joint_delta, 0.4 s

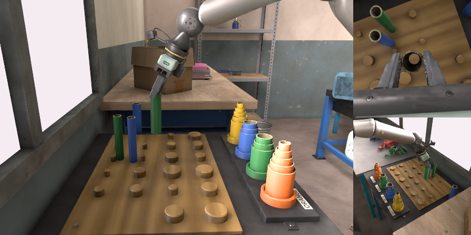R joints 2 39 -5 73 -2 41 12, 754 -77 199, 44 -12 -89, -26 -97 0, 32. Torso joints 469. Base. Camera 723 696 363, -4 -95 -30, -100 4 0

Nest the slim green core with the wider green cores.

R382362428695445468651497 B500500500
